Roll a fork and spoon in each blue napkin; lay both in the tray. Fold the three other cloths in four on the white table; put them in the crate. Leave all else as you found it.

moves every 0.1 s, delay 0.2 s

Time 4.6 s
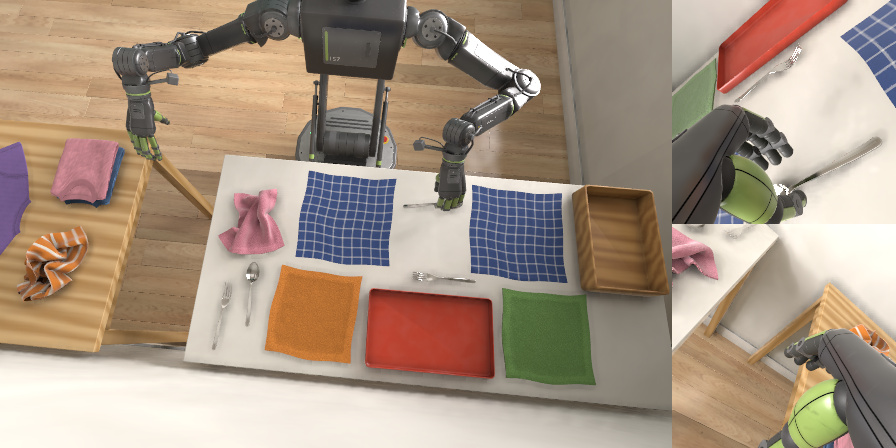C574 R369742388500600500488499401096t515488623i521606624m504606625r487607622l472604602e382744467 L573766349499600500499500600035t515478624i521428625m504428625r488428622l473426609e633734420

hold
L501499501
hold
L501499500
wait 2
L500504500
L499511500500500499500
L499518499
L498522499
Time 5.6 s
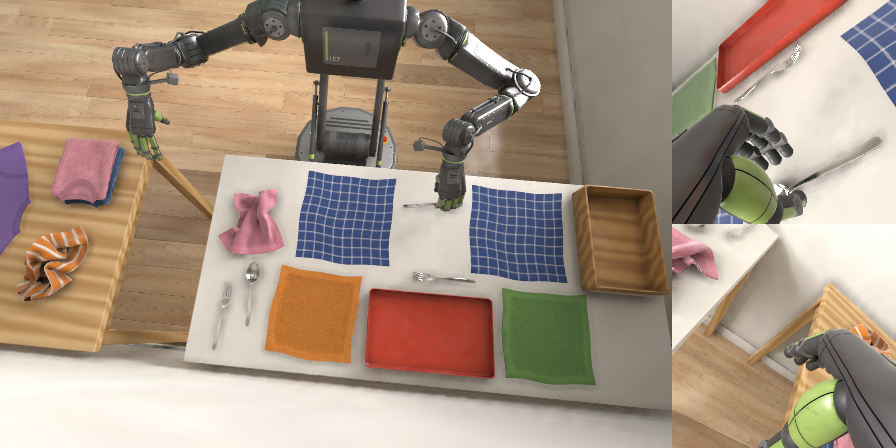C574 R369742388499600500488499401096t515488623i521606624m504606625r487607622l472604602e382744467 L573767348500600500499500600035t515478624i521428625m504428625r488428622l473426609e633735420

L498520499
L499514499
L500506500
hold
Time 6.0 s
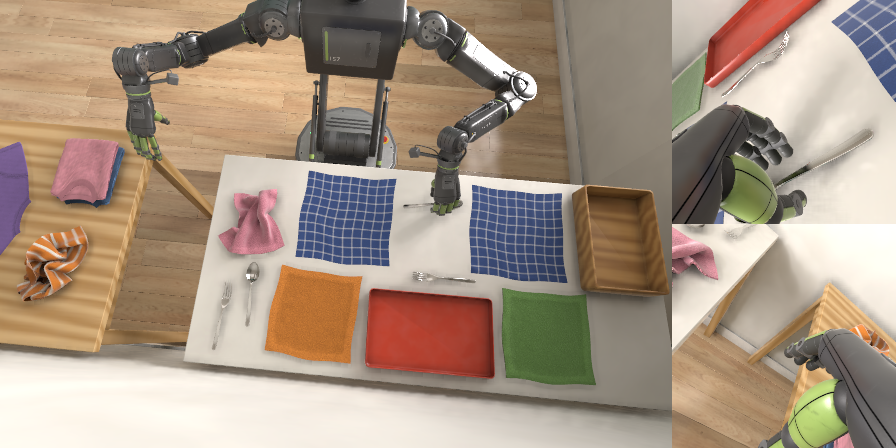C574 R369742388500600500488500401096t515488623i521606624m504606625r487607622l472604602e382744467 L572776348500600500499500600035t515478624i521428625m504428625r488428622l473426609e632738421

hold
hold
L501500500
L501502500
L501503500
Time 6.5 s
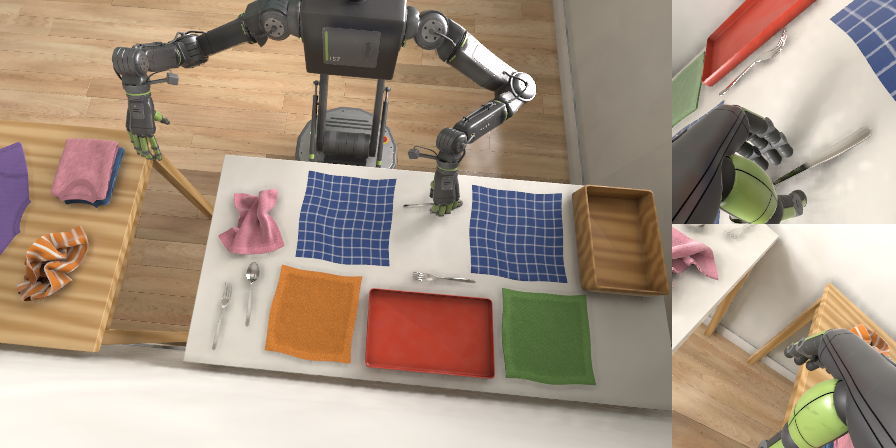C574 R369742388500600500488499401096t515488623i521606624m504606625r487607622l472604602e382744467 L572777348500600500499500600035t515478624i521428625m504428625r488428622l473426609e632738421

L500502500
L500502500
L500503500
L501503500
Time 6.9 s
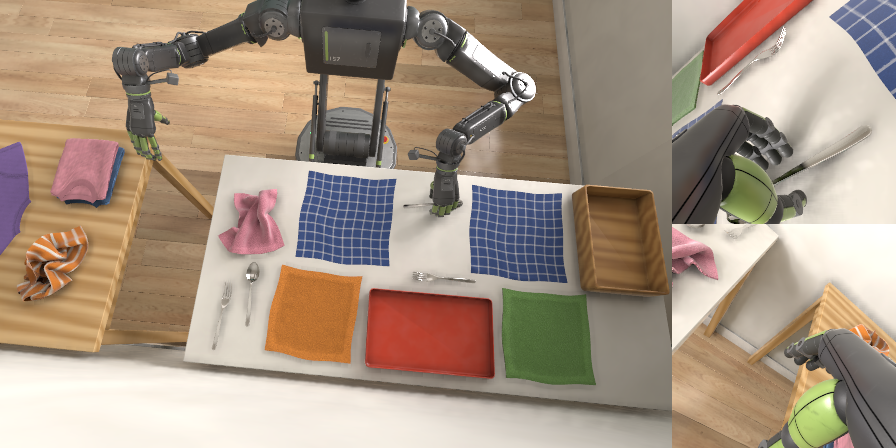C574 R369742388500600500488500401096t515488623i521606624m504606625r487607622l472604602e382744467 L572778348500600500499500600035t515478624i521428625m504428625r488428622l473426609e632739421

L501502500
L501502501
L500503501
L501499500
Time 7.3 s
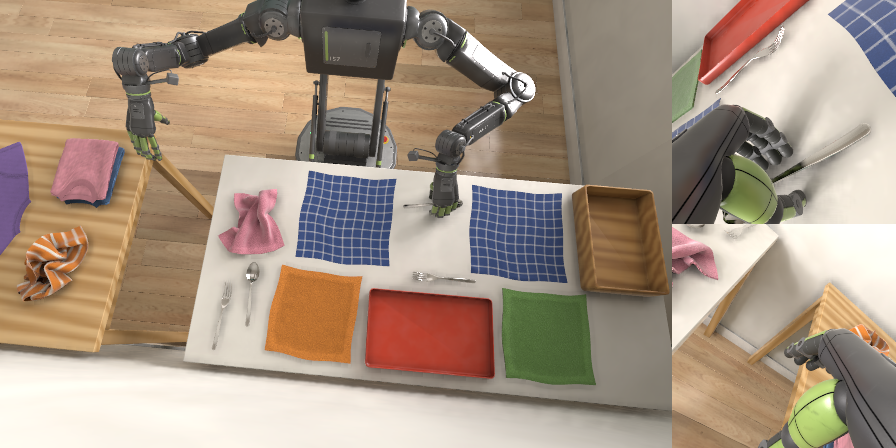C574 R369742388500600500488499401096t515488623i521606624m504606625r487607622l472604602e382744467 L573779347500600500499500600035t515478624i521428625m504428625r488428622l473426609e632739421

L501499500
hold
hold
hold
hold
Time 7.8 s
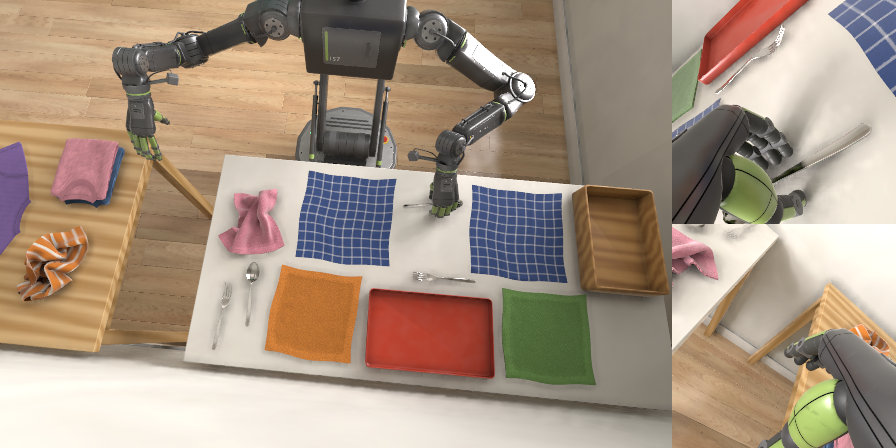C574 R369742388500600500488500401096t515488623i521606624m504606625r487607622l472604602e382744467 L573779347500600500499500600035t515478624i521428625m504428625r488428622l473426609e632739421

Lt500496500i500504500m500505500r500505500l500504500
L500499501
Lt500496500i500504500m500505500r500505500l500505500
Lt500496500i500504500m500505500r500505500l500505500
Li500504500m500505500r500505500l500505500
Lt500497500i500504500m500505500r500505500l500505500
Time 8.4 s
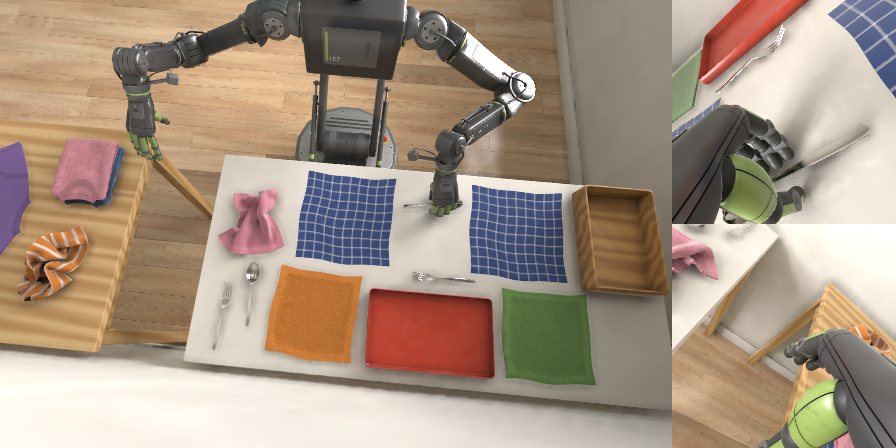C574 R369742388500600500488499401096t515488623i521606624m504606625r487607622l472604602e382744467 L572779348500600500499500600025t515473624i521433625m504434625r488434622l473432609e632739421

Lt500496500i500504500m500505500r500505500l500505500
Lt500496500i500504500m500505500r500505500l500505500
Lt500496500i500505500m500505500r500505500l500505500
Lt500496500i500505500m500505500r500505500l500505500
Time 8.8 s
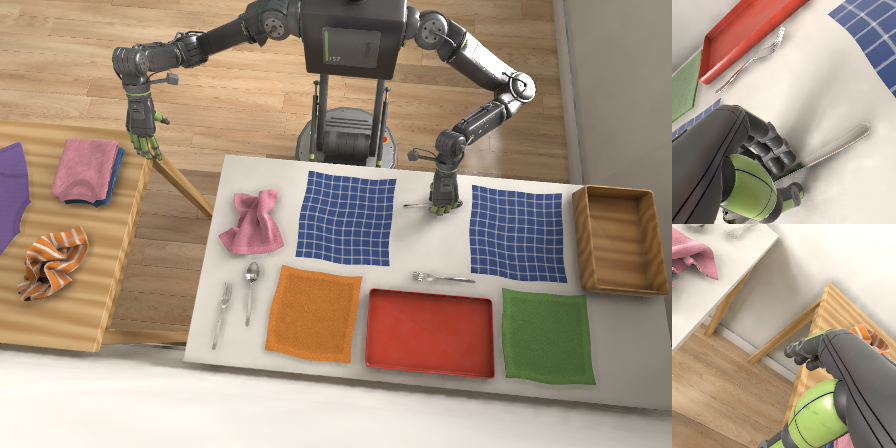C574 R369742388500600500488499401096t515488623i521606624m504606625r487607622l472604602e382744467 L572779348500600500499500600016t515470624i521437625m504440625r488440622l473437609e632739421

Lt500496500i500505500m500505500r500506500l500505500
Lt500496500i500505500m500505500r500506500l500505500
Lt500496500i500505500m500504500l500504500
Lt499495500i500505500
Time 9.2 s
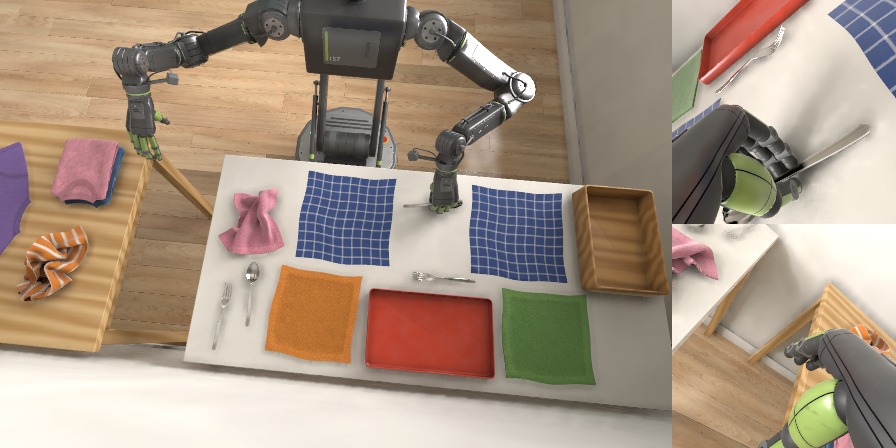C574 R369742388500600500488500401096t515488623i521606624m504606625r487607622l472604602e382744467 L572779348500600500499500600005t516465624i521443625m504446626r487446622l472444609e632739421

Lt500495498i500503499m500501499r500503499l500504500
Lt501489496i499505497m500502498
Lt502483493i499508496m500504498
Lr501502499
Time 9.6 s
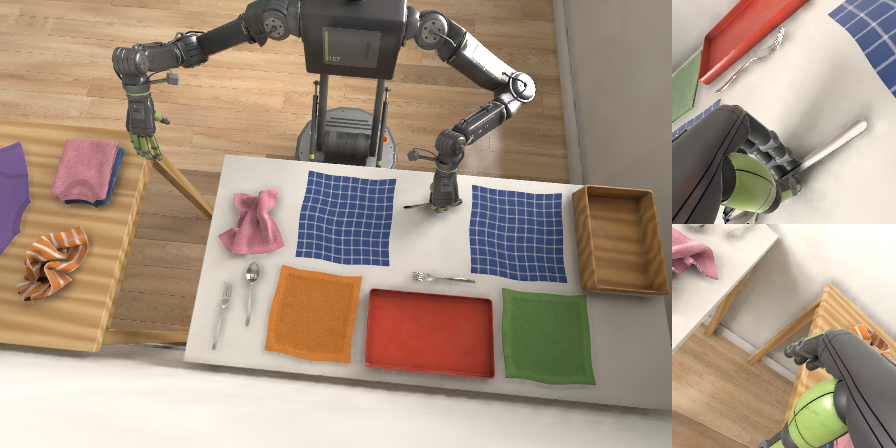C574 R369742388500600500488499401096t515488623i521606624m504606625r487607622l472604602e382744467 L572779348500600500499500600000t516463624i521446626m504449625r487450622l472449610e632739421

Lt501487495i500509497r501502499l501502499
Lt501490496i500508497r500500499l500498499
Lr500501500l500500499
Lm500502499
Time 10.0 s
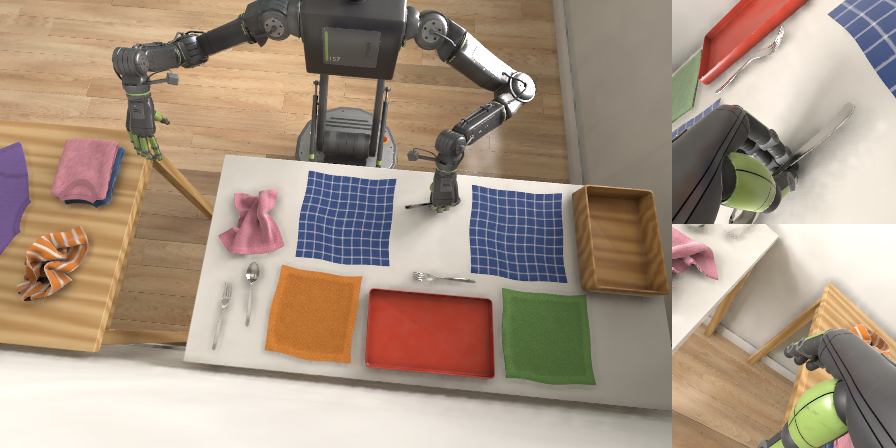C574 R369742388500600500488500401096t515488623i521606624m504606625r487607622l472604602e382744467 L572779348500600500499500600000t516457622i521448625m504452624r488452621l473450609e632739421

Lr500501500l500499501
Ll500499501
Lt501489496
Ll500501500
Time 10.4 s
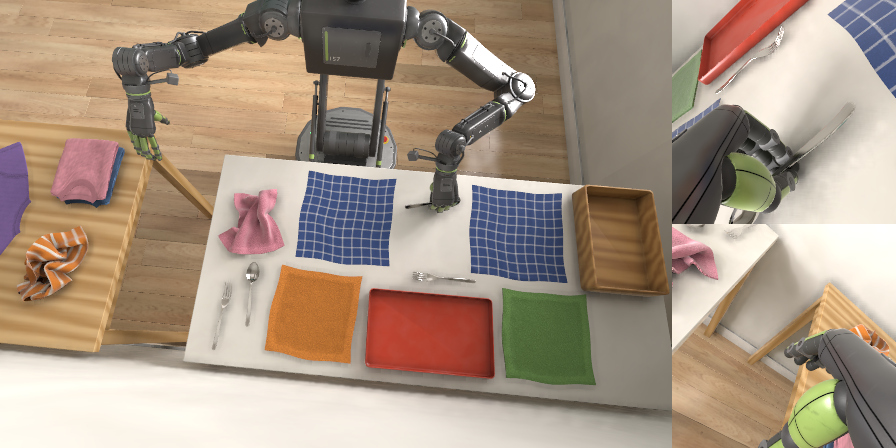C574 R369742388500600500488500401096t515488623i521606624m504606625r487607622l472604602e382744467 L572779348500600500499500600000t516457622i521448625m504452624r488452621l472449609e632739421

hold
hold
L501493500i499508497m501502499l500501500
L501486500
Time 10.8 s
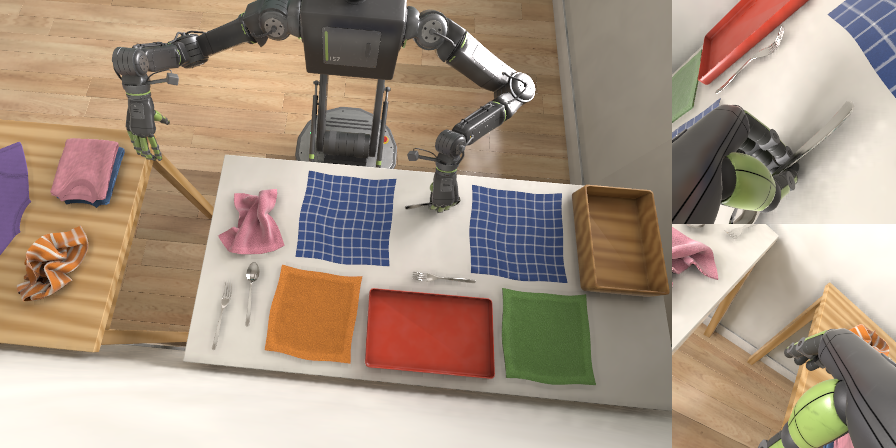C574 R369742388500600500488500401096t515488623i521606624m504606625r487607622l472604602e382744467 L572779348500600500499500600000t516456622i521448625m504452624r488452621l472449609e632739421

L501478500
L500473500l500501500
L501470500r500499500l500498500
L501471500t501492497i499507497r500501500l500501500
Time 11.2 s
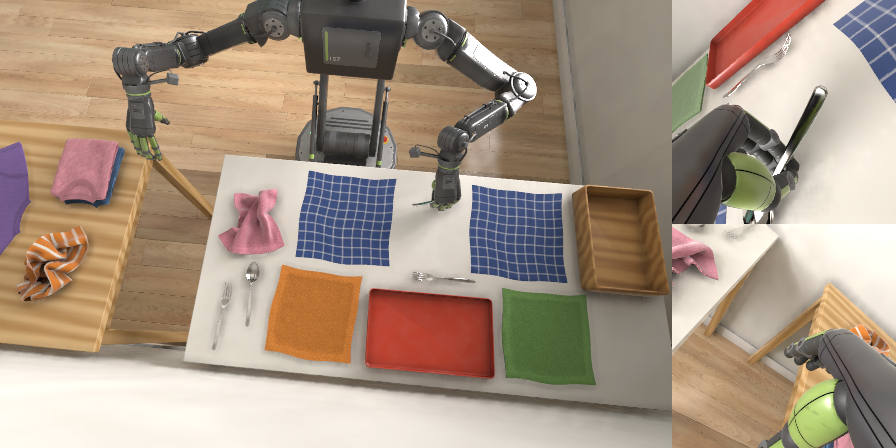C574 R369742388499600500488500401096t515488623i521606624m504606625r487607622l472604602e382744467 L573773347500600500499500600000t516456622i521447625m505452624r488452621l472450609e632738420

L501476500501499500500t500497499i499504498m499500500r500499500
L500483500t500499500i499503499r500498500l500498500
L501490500
L501497500i500504499
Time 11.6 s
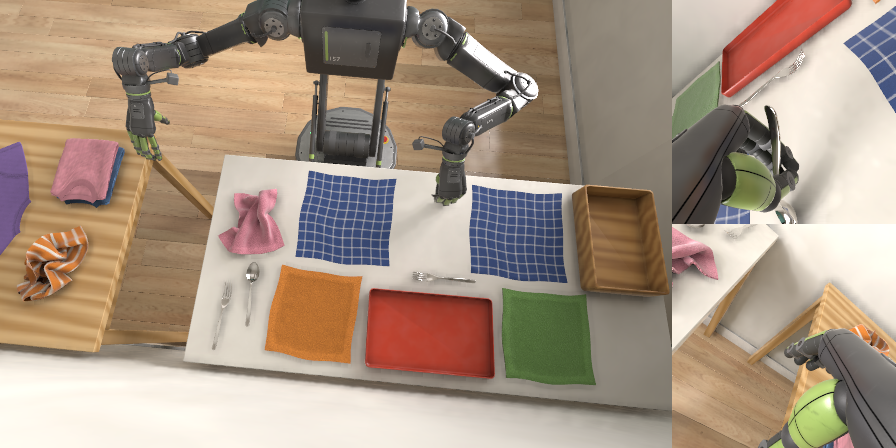C574 R369742388499600500488499401096t515488623i521606624m504606625r487607622l472604602e382744467 L573761347500600501498499600000t516457623i521447625m504451624r488451621l472450609e631735417

Lt500497499
hold
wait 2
L499501501
L498504502499499500500
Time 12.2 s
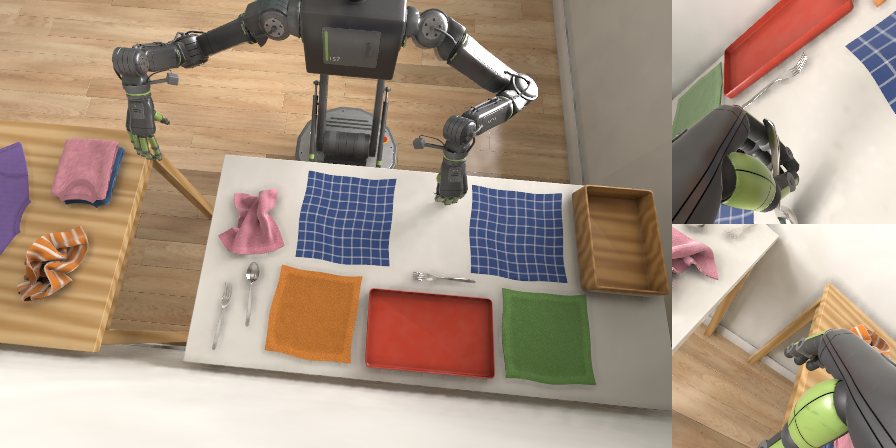C574 R369742388500600500488500401096t515488623i521606624m504606625r487607622l472604602e382744467 L573760347501600501498499600000t516458623i521447625m504452624r488450621l472447609e631735417

L496507502499498501500
L495508503500498501500
L495509503500498500500
L495509503500498500500
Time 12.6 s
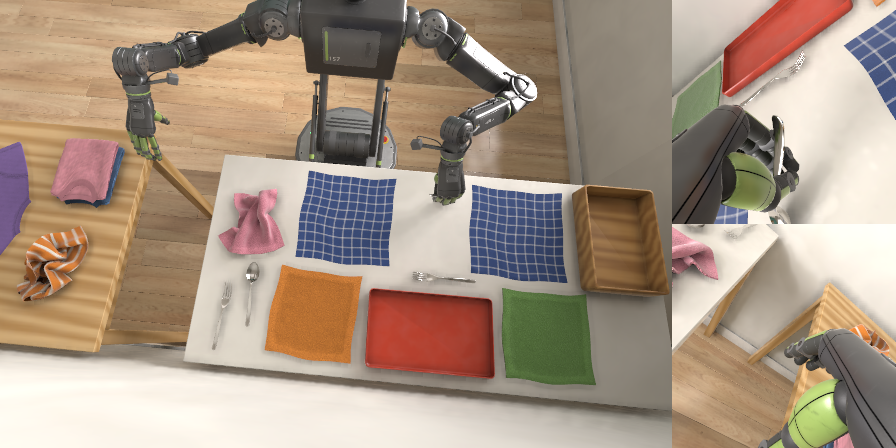C574 R369742388500600500488499401096t515488623i521606624m504606625r487607622l472604602e382744467 L571763348500600500496500600000t516458623i521447625m504452624r488450621l472447609e630736417

L494510503499497500500t500496499m501500500
L495510502i500504499m501501500l500501500
L496510502500498500500
L497510503500498501500t500495498i500505498
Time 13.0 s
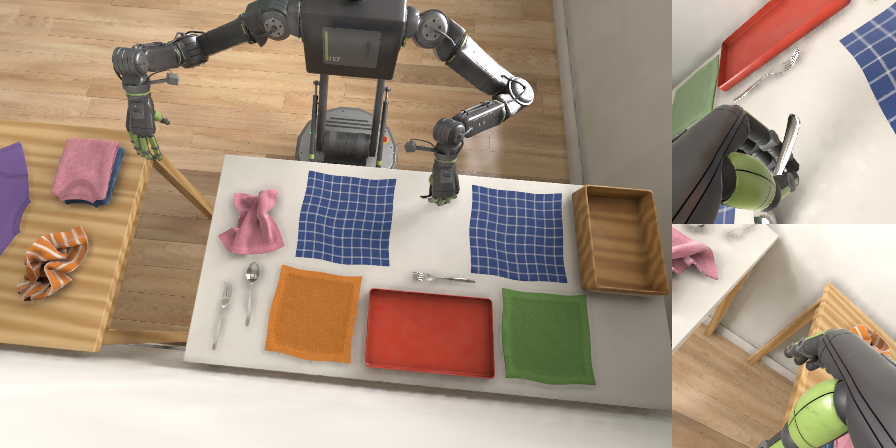C574 R369742388500600500488500401096t515488623i521606624m504606625r487607622l472604602e382744467 L569767349500600499492501600000t516458623i521447625m504451624r488450621l472447609e629738416

L497511503500498500500i499505498l500499500
L497511503500497500500
L497510503t500494498
L498510503500498500500i500505498
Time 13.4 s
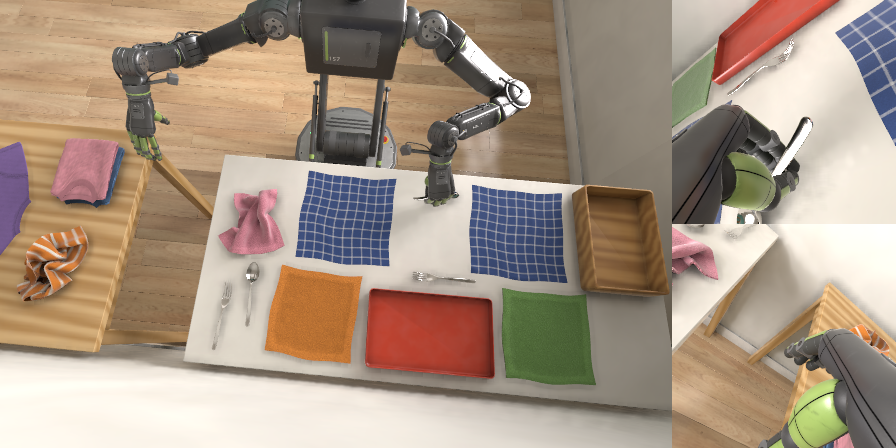C574 R369742388500600500488499401096t515488623i521606624m504606625r487607622l472604602e382744467 L567772350500600500489500599000t516458623i521448625m504452625r488450621l472447609e628741416

L498511503500498500500
L498511503500498500500i500506498
L498508502500498500500t501493498
L499505501i499506498m500502499l500501500
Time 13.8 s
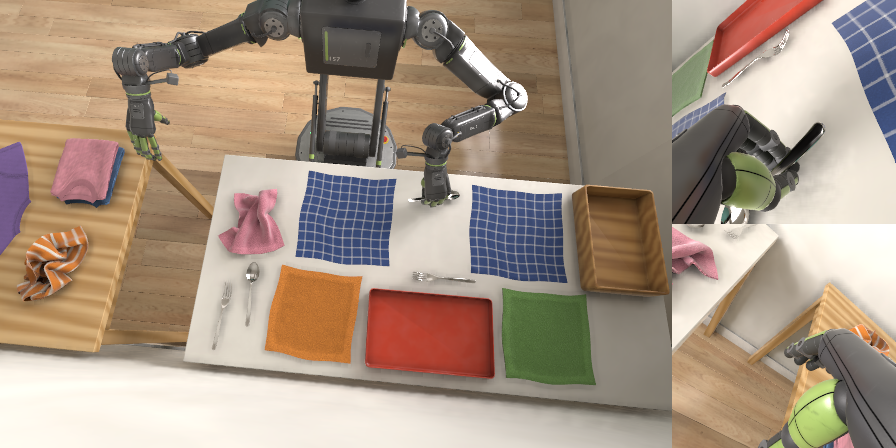C574 R369742388500600500488500401096t515488623i521606624m504606625r487607622l472604602e382744467 L566777351500600500486500599000t516457623i521448625m504452625r488450621l472447609e627743416

L500503501
Lt500492497m500503499
Li499507498
Li499507497l500501500
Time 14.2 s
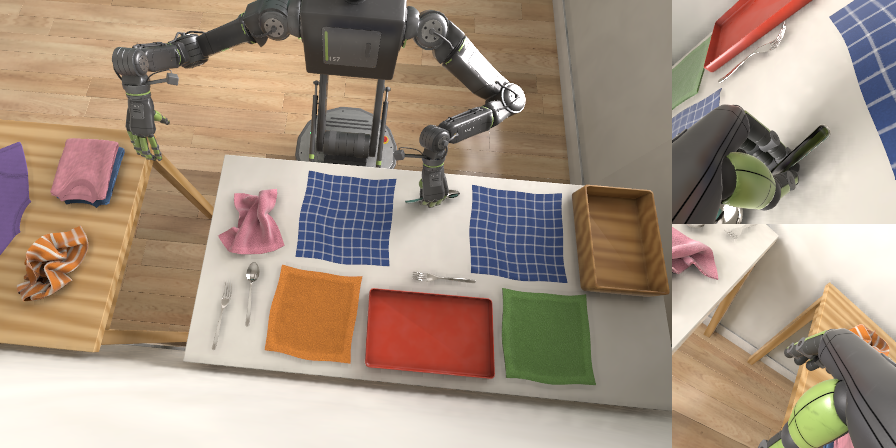C574 R369742388500600500488500401096t515488623i521606624m504606625r487607622l472604602e382744467 L565779351500600500485500599000t516457623i521448625m504452625r488450621l472448609e626745416

Lt501492497
Lt500498499i500501499m500496500r500495501l499495500
Lt500511501i500489501m500487501r500485501l499488501
Lt499521501i500485500m500479501r500481501l501484500
